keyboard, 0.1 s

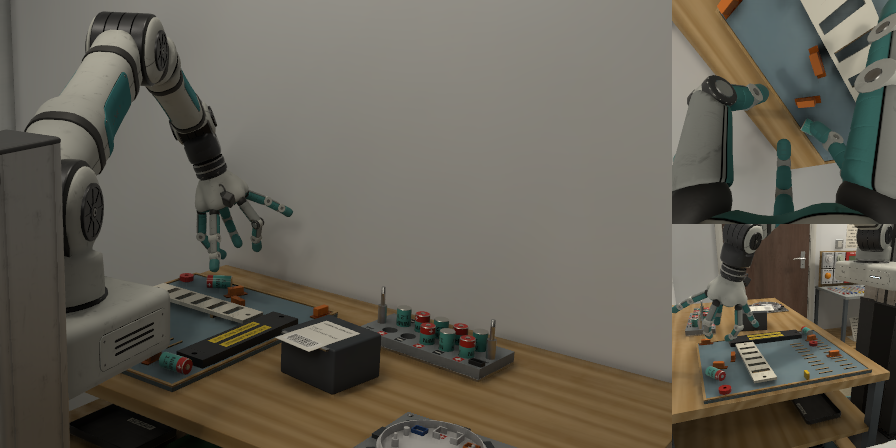R -160 528 1814, 36 93 7, -75 24 61, 62, tips 0 -39 147, 110 -35 132, 23 32 147, -23 32 147, -113 -37 129. Base. Camera 644, 1 26 97, 100 -4 0

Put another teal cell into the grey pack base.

> a9 f3 w14 k3 q7 l3
